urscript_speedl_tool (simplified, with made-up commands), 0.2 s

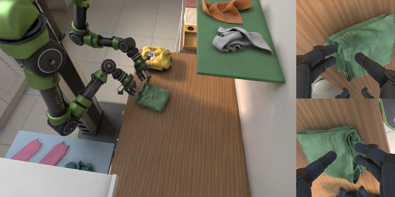R -70 877 560, 34 94 -4, -83 32 46, 29, tips 0 -24 146, 12 23 147, -12 23 147. L -17 877 665, 23 94 -24, 66 -34 -67, 30, tips 0 24 146, 12 -23 147, -12 -23 147. Base. Camera 1766, 0 86 51, 100 0 0

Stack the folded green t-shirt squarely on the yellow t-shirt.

right: speedl(in_tool([-0.007, -0.074, 0.013, -0.34, 0.02, 0.04]), a=5)
right: rq_move(195)
right: set_thumb([0.000, 0.000, 0.000])
right: set_index([0.000, 0.000, 0.000])
right: set_middle([0.000, 0.000, 0.000])
left: speedl(in_tool([0.026, 0.074, 0.013, 0.35, -0.08, -0.03]), a=5)
left: rq_move(195)
left: set_thumb([0.000, 0.000, 0.000])
left: set_index([0.000, 0.000, 0.000])
left: set_middle([0.000, 0.000, 0.000])
set_base([0.000, 0.000, 0.00])
